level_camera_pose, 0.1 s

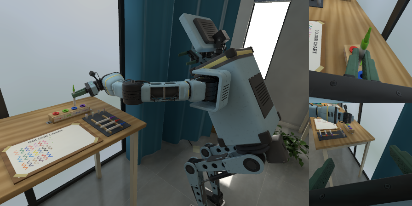R 223 172 1236, -91 24 -33, -40 -36 84, 110. L -423 347 859, -83 31 -46, -48 0 88, 9. Base. Camera 472, 2 40 92, 100 -6 0
R556543559409524467460464584110 L394587465417531454452500588009 B500500500

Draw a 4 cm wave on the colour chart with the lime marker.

L394585464417531454453504588000
